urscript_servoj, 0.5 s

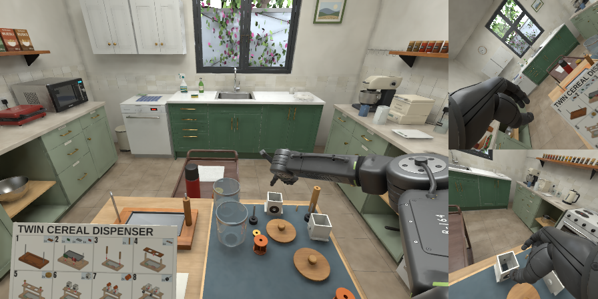R joints 104 64 -122 83 52 -62 126, 599 -517 208, 42 5 -91, 13 -99 0, 28, tips 13 11 104, 13 67 106, 5 36 62, -8 34 56, -18 32 50. L joints 115 73 -92 96 102 -52 -9, 572 330 455, 36 -11 -93, -79 50 -36, 16, tips 13 -25 105, 20 -53 105, 5 -54 106, -8 -34 55, -18 -33 50. Torso joints 851. Base. Head -28 27. Camera 135 -43 671, 79 -41 -46, -47 -88 0
servoj([1.8146, 1.1233, -2.1359, 1.4436, 0.9105, -1.0821, 2.1975]) # right
rq_move(168) # right
set_thumb([0.013, 0.011, 0.104]) # right
set_index([0.013, 0.067, 0.106]) # right
set_middle([0.005, 0.036, 0.062]) # right
set_ring([-0.008, 0.034, 0.056]) # right
set_little([-0.018, 0.032, 0.050]) # right
servoj([2.0067, 1.2745, -1.6142, 1.6762, 1.7861, -0.9047, -0.1545]) # left
rq_move(204) # left
set_thumb([0.013, -0.025, 0.105]) # left
set_index([0.020, -0.053, 0.105]) # left
set_middle([0.005, -0.054, 0.106]) # left
set_ring([-0.008, -0.034, 0.055]) # left
set_little([-0.018, -0.033, 0.050]) # left
set_torso([0.851])
set_base([0.000, 0.000, 0.0000])
set_head([-0.4847, 0.4762])

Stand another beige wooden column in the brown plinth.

servoj([1.7182, 1.2193, -2.1016, 1.1961, 0.9458, -0.9903, 2.1286]) # right
rq_move(167) # right
set_little([-0.018, 0.032, 0.049]) # right
servoj([2.0070, 1.2732, -1.6141, 1.6757, 1.7851, -0.9054, -0.1530]) # left
rq_move(202) # left
set_thumb([0.013, -0.024, 0.105]) # left
set_middle([0.005, -0.053, 0.106]) # left
set_base([0.000, 0.000, 0.0001])
